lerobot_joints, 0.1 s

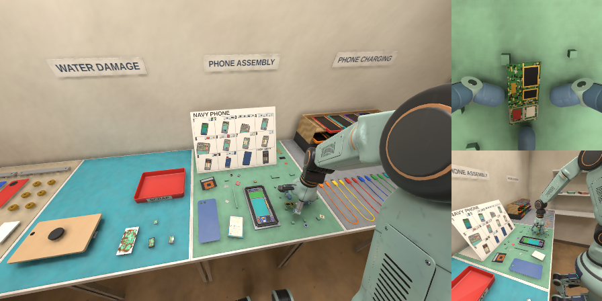R joints 22 11 120 6 40 9, 351 -146 3, 0 0 -100, 82 -58 0, 47, tips 0 -32 132, 27 16 132, -27 16 132. Torso joints 169. Base. Camera 64 196 576, 76 -12 -64, -16 -99 0
{"j1.pos": 21.9, "j2.pos": 10.6, "j3.pos": 120.0, "j4.pos": 6.5, "j5.pos": 39.6, "j6.pos": 8.7, "grip.pos": 33, "thumb_x.pos": 0.0, "thumb_y.pos": -31.5, "thumb_z.pos": 132.2, "index_x.pos": 27.4, "index_y.pos": 16.1, "index_z.pos": 132.0, "middle_x.pos": -27.4, "middle_y.pos": 15.7, "middle_z.pos": 132.5, "t1.pos": 169.2, "forward.pos": 0.0, "left.pos": 0.0, "turn_left.pos": 0.0}

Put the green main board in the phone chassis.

{"j1.pos": 21.5, "j2.pos": 11.0, "j3.pos": 119.3, "j4.pos": 6.3, "j5.pos": 39.9, "j6.pos": 9.2, "grip.pos": 33, "thumb_x.pos": 0.0, "thumb_y.pos": -31.5, "thumb_z.pos": 132.2, "index_x.pos": 27.5, "index_y.pos": 16.3, "index_z.pos": 132.0, "middle_x.pos": -28.0, "middle_y.pos": 15.8, "middle_z.pos": 132.4, "t1.pos": 169.2, "forward.pos": -0.2, "left.pos": -0.2, "turn_left.pos": 0.0}
